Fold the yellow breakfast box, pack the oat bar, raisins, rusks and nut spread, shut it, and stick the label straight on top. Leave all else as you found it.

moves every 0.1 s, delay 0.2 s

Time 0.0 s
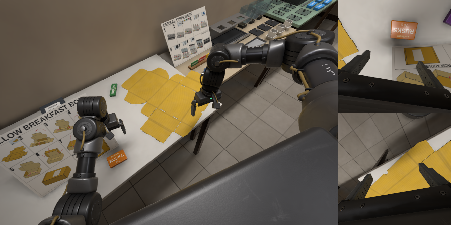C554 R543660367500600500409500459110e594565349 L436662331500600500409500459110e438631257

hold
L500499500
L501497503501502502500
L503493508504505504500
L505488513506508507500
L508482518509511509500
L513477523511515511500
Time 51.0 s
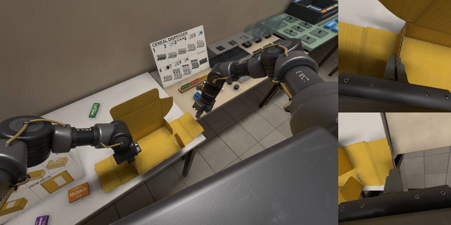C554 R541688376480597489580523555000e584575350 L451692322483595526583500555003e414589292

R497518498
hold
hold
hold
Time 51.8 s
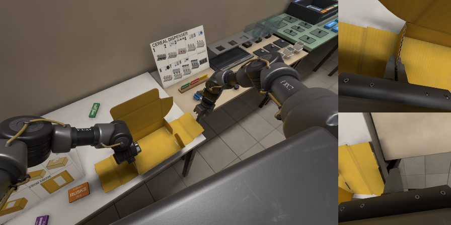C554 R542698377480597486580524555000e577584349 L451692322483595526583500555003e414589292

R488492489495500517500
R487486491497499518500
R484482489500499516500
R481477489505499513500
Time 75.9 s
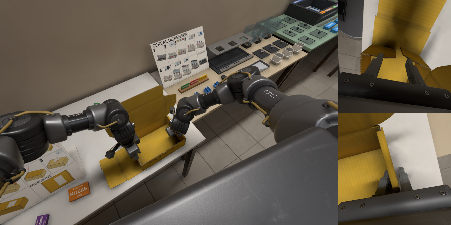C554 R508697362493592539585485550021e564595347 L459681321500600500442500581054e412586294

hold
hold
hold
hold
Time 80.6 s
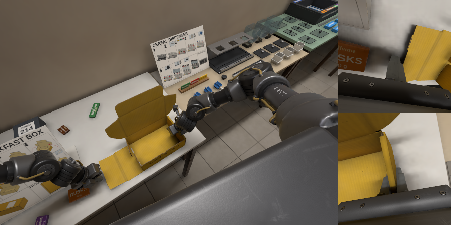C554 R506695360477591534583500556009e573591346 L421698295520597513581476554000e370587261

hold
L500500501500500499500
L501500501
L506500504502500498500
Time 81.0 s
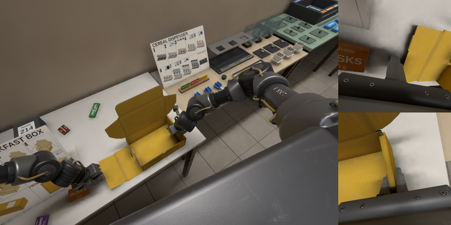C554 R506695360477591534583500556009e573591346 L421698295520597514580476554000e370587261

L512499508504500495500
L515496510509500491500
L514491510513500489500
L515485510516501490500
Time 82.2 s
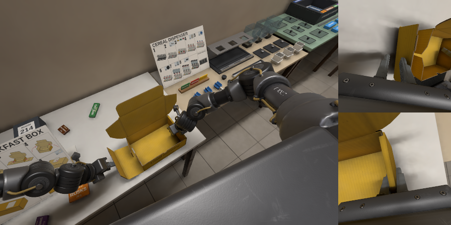C554 R507695361477591534583499556009e573591347 L438681307528584545579452539025e366588255

L530486522500500501515
L529494521499500501500
L528500520499500502503
L525506517498499503500e531503528
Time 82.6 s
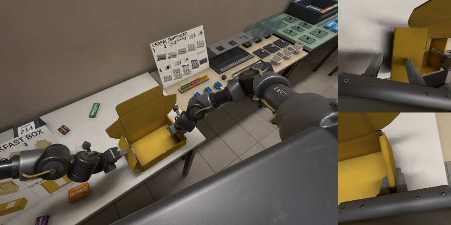C554 R507695361477591534583500556009e573591346 L449673315526585546580454539054e373585266

L521510514498499504500e532503526
L517512511498498506500e532504523
L514512509498498507500
L509509505498499505500
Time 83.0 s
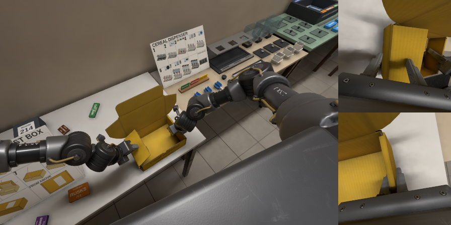C554 R506695361477591534583500556009e573591346 L458675322522587545581459541057e384586277

hold
hold
hold
L504506502499499502500
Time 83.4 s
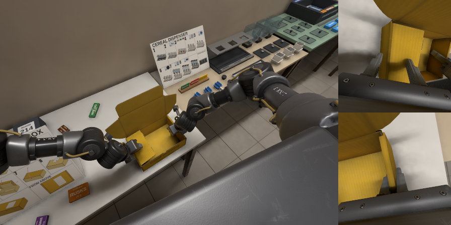C554 R507695361477591534583500556009e573591346 L461678324516588544583464543057e392588282

R500502500 L507512503498498505497
L506516504498497509500
L501518504497496512500
L496519504497496513497
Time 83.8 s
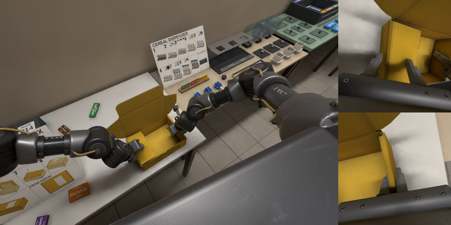C554 R507695361477591534583500556009e573591347 L463681324511590543583468545057e396589284

R500502500500499500500 L493519505496495514500
L490519504496495514497
L488516503495494515500
L488513501494494515497
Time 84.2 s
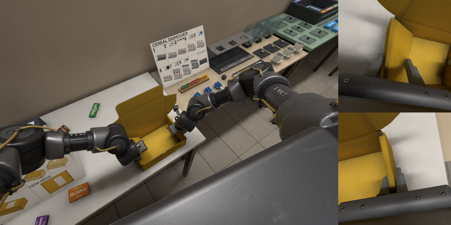C554 R507695361477591534583500556009e573591346 L462688326493592539585485551049e409593288

L488510499493493514500
L489507498493493513497
L491506496493494511500
L495505497496496507497
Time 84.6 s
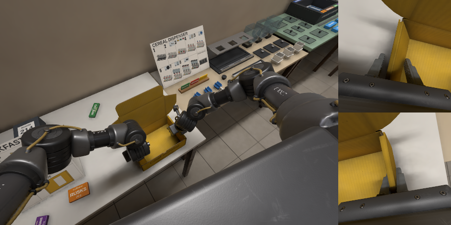C554 R506695361477591534583500556009e573591346 L457693326472591529581506559044e424597290

L498506499
L499504500499500501497
L499504500
L499506500500500501497
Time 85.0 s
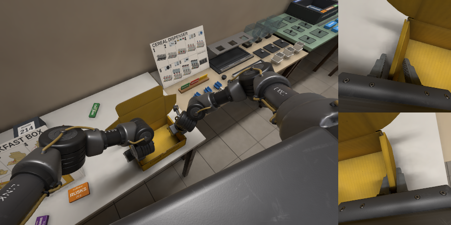C554 R506695361477591534583500556009e573591346 L455694325464590523577515562038e432599291

L499509500
L499512501501500500497
L499514501
L498516501503500501497
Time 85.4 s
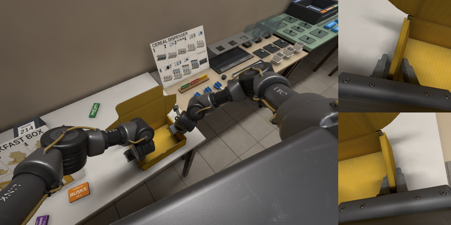C554 R506695361477591534583500556009e573591347 L455695325464591522577516561032e433599291

L497518501503500502500
L496518501503500503497
hold
L495516501504499504497
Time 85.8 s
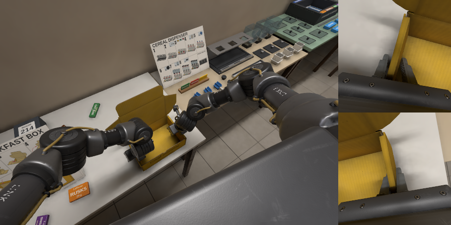C554 R506695362477591534583500556009e573592347 L456697326467592520578515560029e433599291

hold
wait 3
L494514501505500505500
L494507501507501502500
L495500502509502500490
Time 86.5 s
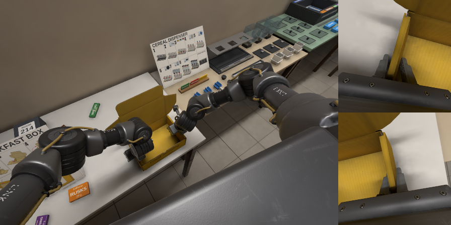C554 R506695362477591534583500556009e572592347 L456697326467592520578515561028e432599291

L497495504511505496490
L499494505512507494500
L500496504509505496508
hold
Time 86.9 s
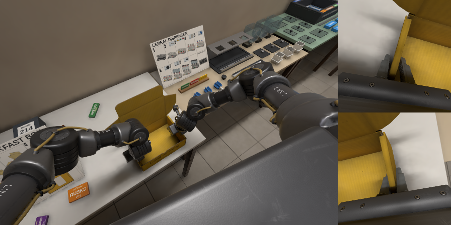C554 R506695360477591534583500556009e573591346 L456695325472593525580508560020e426598290

L502499502502501500500
L501500501
hold
hold
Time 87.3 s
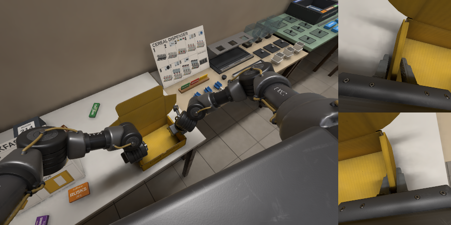C554 R506695360477591534582500557009e573591346 L456694326477592533582500557028e421597289

hold
hold
hold
hold
hold
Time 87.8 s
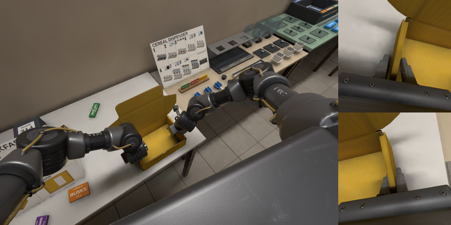C554 R506695361477591534582500557009e573591346 L456694326477591534582500557028e421597289

L499501499
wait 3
L498501499497499504497
L497501498495497507500
L496501498494495509500
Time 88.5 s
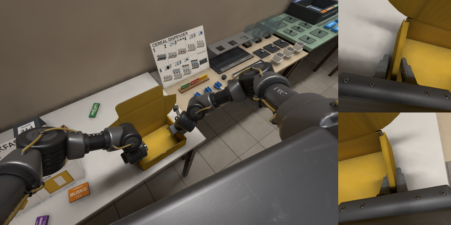C554 R506695360477591534582500557009e573591346 L456694326477591534582500557028e420597289

L497501498494495509497
L498502499496497507500
L499503499499498503497
L499503500500499501500
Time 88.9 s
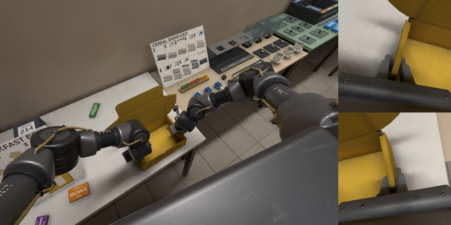C554 R506695361477591534582500557009e573591346 L455694325466591525579513560023e429598290

L499503500500500501497
L499503500500500501500
L499503500500500501497
L499506500
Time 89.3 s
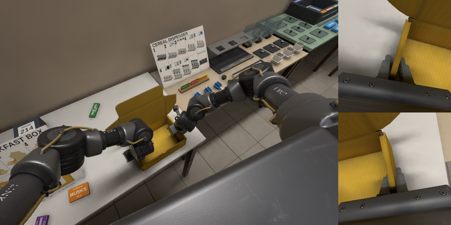C554 R506695361477591534582500557009e573591347 L455695325464590523578515561020e432599290

L499510500
L499513500500499501500
L499516500
L498518500
L498519501
